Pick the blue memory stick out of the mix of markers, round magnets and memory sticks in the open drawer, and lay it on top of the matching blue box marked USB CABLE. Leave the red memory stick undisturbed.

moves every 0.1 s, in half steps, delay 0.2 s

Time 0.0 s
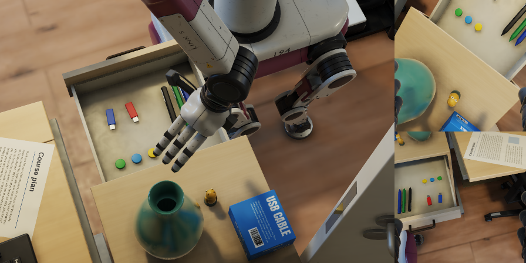C567 R423763464511564424402496483126t500425645i523574647m500574647r477574647e433677568 L504787370472596497560519578126t500576645i523426647m500426647r477426647e481668401

hold
Li500498499r500498499
Li500490495r500490495
Li500486493r500486493
Li500481489r500481489
Li500485491r500485491
Li500488492r500488492
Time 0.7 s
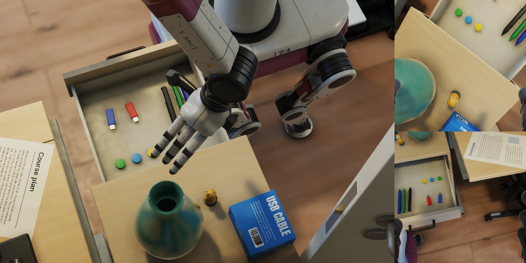C567 R423763464511564424402496483126t500425645i523574647m500574647r477574647e433677568 L504787370472596497560519578126t500576645i523412640m500426647r477412640e481668401

Li500491493r500491493
hold
Lt500499500m500501500
L488506503502500503500t500491500m500509500
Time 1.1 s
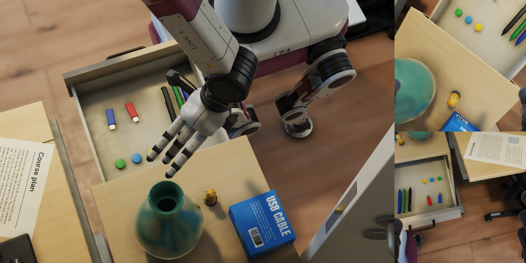C567 R423763464511564424402496483126t500425645i523574647m500574647r477574647e433677568 L504787370472596497560519578126t500576645i523399631m500426647r477399631e481668401

L468516510507498507500t500488500m500512500
L443528519512494514500t500489500m500511500
L426538530516488520500t500491499m500511499
L428544539517482522500t500493500m500511500
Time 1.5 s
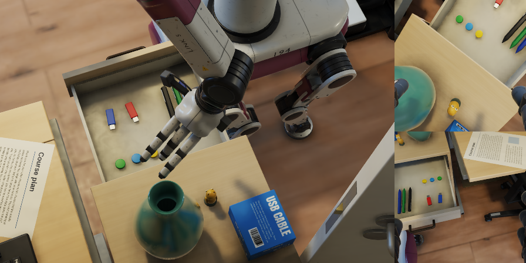C567 R423763464511564424402496483126t500425645i523574647m500574647r477574647e433677568 L499789371469595500558519579112t500566646i523398629m500436647r477398629e481669400

L435546544516476523500t500494500m500512500
L446550546515472522500t500494500m500512500e482552473
L456552549513470520500t500493499m500512500e479562476
L463556549512468518500t500492499m500512500e475566478
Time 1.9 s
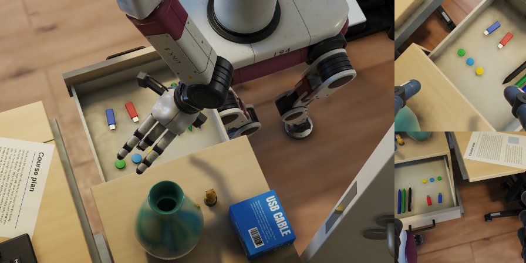C567 R423763464511564424402496483126t500425645i523574647m500574647r477574647e433677568 L483800381453588505541517590088t500557646i523398629m500452647r477398629e478678394

L466558550513468515500t500491500m500512500e478574481
L467558551512468514500t500491500m500512500e478576488
L469560555511466512500t500491500m500505500e478580496
L470560556509466510500t500491500m500504500e478580503
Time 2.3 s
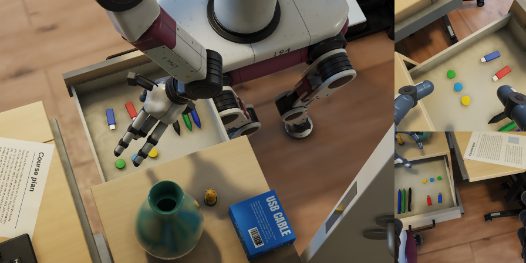C567 R423763464511564424402496483126t500425645i523574647m500574647r477574647e433677568 L475812391442582500517512598064t500548645i523398629m500466647r477398629e473693391

L468558556511466509500t500491500e480576509
L468550553511468509500t500489500m500502500e483566514
L469542547510472508500t500498499m500505499
L474534537508478504500t500491498i500504503m500516496r500504503
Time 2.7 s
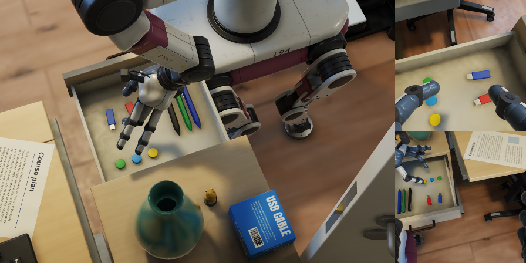C567 R423763464511564424402497483126t500425645i523574647m500574647r477574647e433677568 L468824403438578491492504600050t500538645i523398629m500470647r477398629e469708393

L482526527504484502500t500495500i500500499m500499500r500500499
L490514517503492501500i500499499m500495501r500499499
hold
hold
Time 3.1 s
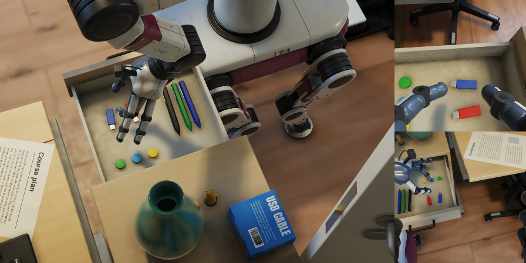C567 R423763464511564424402497483126t500425645i523574647m500574647r477574647e433677568 L463829409437577486479500598040t500532645i523399630m500474646r477399630e468715395

L500500500500500500500
hold
hold
L494514499502500499500
L484536498502500496500
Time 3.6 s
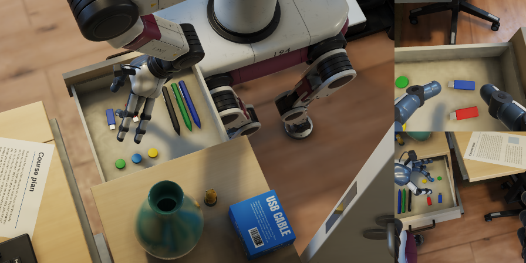C567 R423763464511564424402496483126t500425645i523574647m500574647r477574647e433677568 L463829409437577487479500598043t500531645i523398629m500471646r477398629e468715395

L476556497503500493500
L474564498502502492500
L480564499503502493500
L487558499e500540510
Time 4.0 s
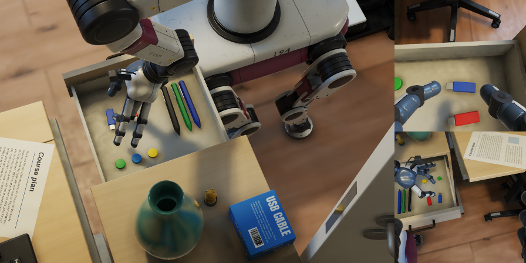C567 R423763464511564424402496483126t500425645i523574647m500574647r477574647e433677568 L460838408440579488479499598043t500531645i523398629m500471646r477398629e468721395

L493544497501500497500e500534510
L497530499
L498518501
hold
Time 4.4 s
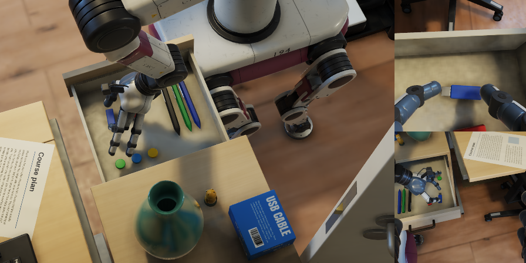C567 R423763464511564424402496483126t500425645i523574647m500574647r477574647e433677568 L457849408442581489480499598043t500531645i523398629m500471646r477398629e468729397

hold
hold
L500502500
L502508499
L502510499
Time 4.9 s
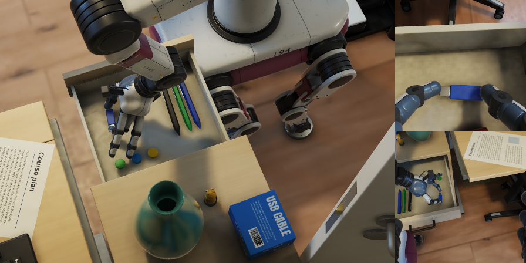C567 R423763464511564424402496483126t500425645i523574647m500574647r477574647e433677568 L457851408442581489480499598043t500531645i523398629m500471646r477398629e468729397

L502508499
L500508500
L500508500
L500500500
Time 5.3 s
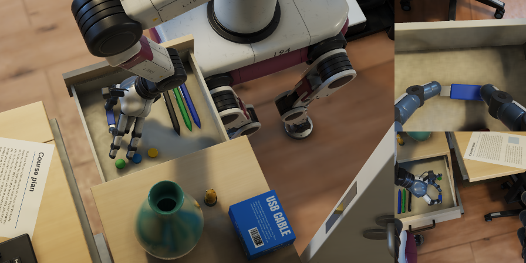C567 R423763464511564424402496483126t500425645i523574647m500574647r477574647e433677568 L457852408442581489480499598043t500531645i523398629m500471646r477398629e468731397

hold
hold
hold
hold
